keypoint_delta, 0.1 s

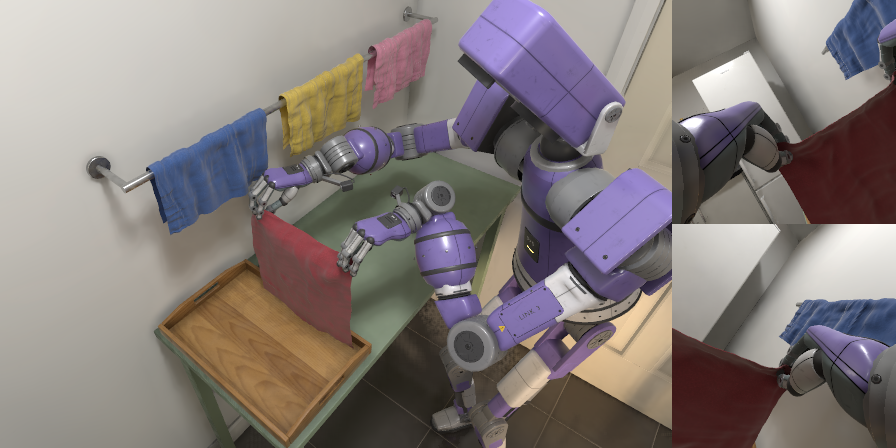R -180 674 775, -58 74 -33, -65 -67 -36, 0, tips 14 44 122, 21 54 125, 4 57 124, -12 51 120. L 5 674 621, -58 74 -34, 57 67 47, 0, tips 16 -42 123, 21 -52 125, 4 -52 124, -12 -46 121. Base. Camera 972, -1 68 74, 100 2 0

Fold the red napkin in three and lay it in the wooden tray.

R492505492504502502504503501t502508497i499493497m500500500r500500500 L493505492504505504499500499t501490496i499509497m500501499r500500500 B500500500
